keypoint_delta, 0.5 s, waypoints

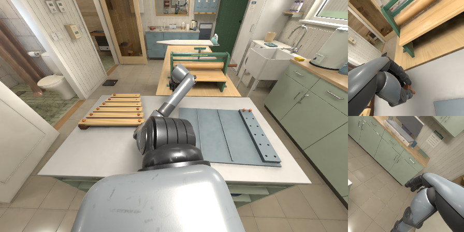R 540 249 -85, 0 100 0, 99 0 12, 96, tips 17 -13 122, 29 106 123, 6 107 125, -18 107 121. L 16 457 687, 1 100 0, 30 0 -95, 8, tips 17 -35 123, 25 -59 124, 6 -60 124, -14 -43 57. Base. Head 83 45. Camera 586, 0 70 71, 100 0 0

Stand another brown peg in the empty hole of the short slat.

R501500500t500500500i500500500 L376500498501501511497501492t502483494i499508497m500508496r500500499 B500500501
